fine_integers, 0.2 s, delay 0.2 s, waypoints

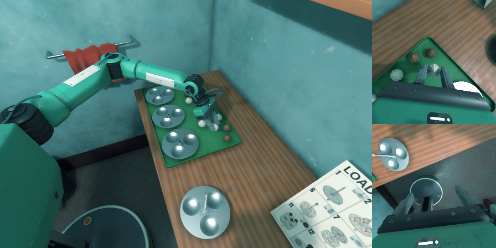R 451 -217 303, 0 0 -100, 0 -100 0, 110. L 705 327 88, 39 -35 -85, -67 -74 0, 35. Base. Camera 517 -195 706, 7 66 -74, 99 -16 -4
45071,-21725,30263,31407,8,-32,11000,70539,32680,8798,26572,-10223,7528,3465,0,0,0

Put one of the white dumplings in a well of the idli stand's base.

45116,-21726,30212,31416,3,-20,11000,66219,24396,9158,26554,-10186,7525,3135,-4,-9,-4
